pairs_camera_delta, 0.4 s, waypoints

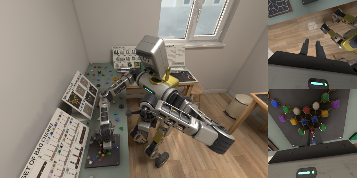R -164 403 846, 1 78 62, -7 -62 78, 16. L 61 217 620, 1 77 63, 37 -59 72, 24. Base. Camera 877, -1 -78 -63

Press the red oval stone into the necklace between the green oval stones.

R: position x=+0 y=+1 z=+0 rotation rx=+0.4 ry=+0.2 rz=-0.2 grip=+15 | L: position x=+0 y=+0 z=+0 | base forward=+0 left=+0 turn_left=+0.0
